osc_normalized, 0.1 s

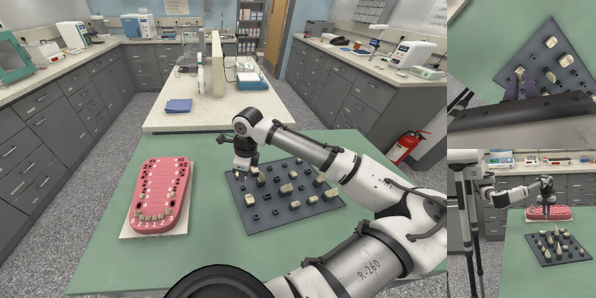R 626 -94 141, 1 -1 -100, 94 -35 1, 13. Base. Head -3 42. Camera 253 -5 609, 74 -5 -67, -6 -100 0

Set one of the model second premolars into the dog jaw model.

[0.010, 0.152, 0.005, 0.001, -0.003, -0.195, 1.00, 0.000, 0.000, 0.000, 0.000, 0.000]
